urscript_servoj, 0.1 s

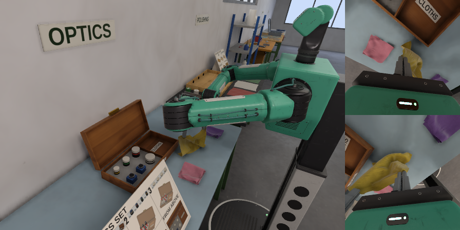R joints 71 24 -95 113 -112 85 -53, 444 -21 166, 1 1 -100, -59 -81 -1, 2. L joints 82 36 -105 109 -103 73 -78, 511 127 170, 0 -1 -100, 44 -90 1, 2. Torso joints 777. Base. Camera 155 1039 829, 38 -79 -48, -88 -46 6
servoj([1.2368, 0.4116, -1.6570, 1.9661, -1.9508, 1.4836, -0.9244]) # right
rq_move(251) # right
servoj([1.4382, 0.6201, -1.8339, 1.9052, -1.7946, 1.2822, -1.3558]) # left
rq_move(250) # left
set_torso([0.777])
set_base([0.000, 0.000, 0.0000])

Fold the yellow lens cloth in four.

servoj([1.2961, 0.4641, -1.6285, 1.9962, -1.8793, 1.5023, -1.0550]) # right
rq_move(255) # right
servoj([1.4762, 0.6141, -1.7996, 1.9390, -1.7508, 1.3294, -1.2887]) # left
rq_move(251) # left
set_base([0.000, 0.000, -0.0001])
